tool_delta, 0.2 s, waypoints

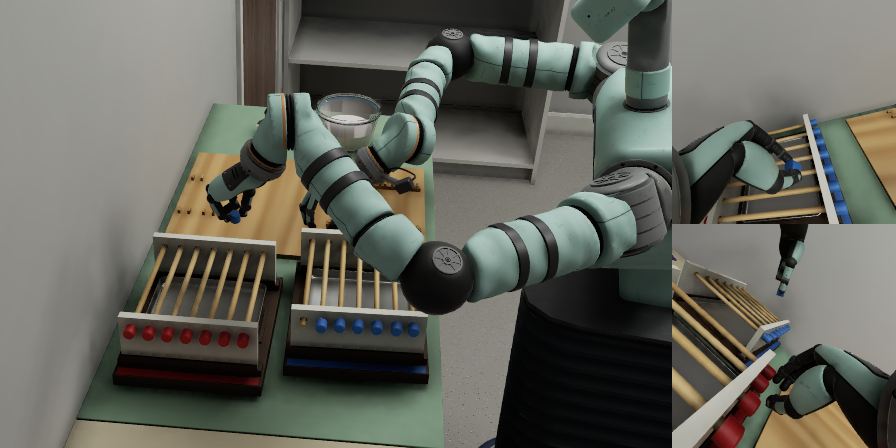R 11 801 1229, -22 96 -18, -97 -23 -3, 14, tips 13 26 105, 20 53 105, 6 53 105. L -119 713 1121, 8 92 38, 93 -21 31, 4, tips 14 -28 104, 13 -50 105, 6 -38 52. Base. Camera 890, 2 54 84, 100 -4 0

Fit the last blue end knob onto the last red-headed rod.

R499500500500500500501t500500500i501500500m500500500 L476506491491515496496t501488496i502513496m500501501 B500500500
